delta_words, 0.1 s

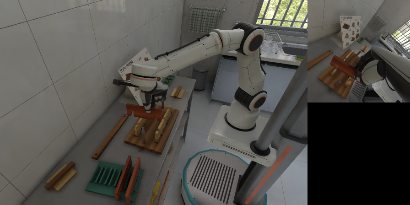R -21 551 643, 0 100 -1, 24 1 97, 6, tips 22 53 176, 34 80 178, 10 80 178, -14 61 80, -31 59 72. Base. Camera 799, 0 63 78, 100 0 0

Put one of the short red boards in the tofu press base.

R right 11 down 25 away 14 cw 6 tipright 1 close 6t503533486i497484494m498483491r500500500l501500500
